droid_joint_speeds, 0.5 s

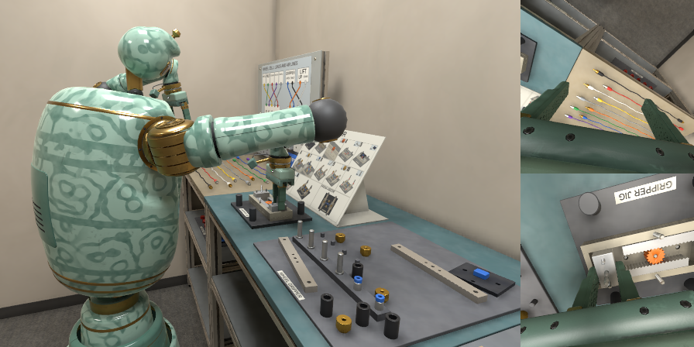R joints 116 40 -111 114 -111 89 -115, 460 -167 53, 0 0 -100, 34 94 0, 27. L joints 156 69 -107 127 158 -123 101, 379 298 273, 21 0 -98, -1 100 0, 110. Torso joints 251. Base. Camera -214 -864 388, 63 74 -24, 76 -65 0

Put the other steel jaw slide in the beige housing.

[-0.01, 0.00, 0.00, -0.01, 0.00, 0.00, 0.00, 1.00, 0.00, 0.00, 0.00, 0.00, 0.00, 0.00, 0.00, 0.00, 0.000, 0.000, 0.000, 0.000]
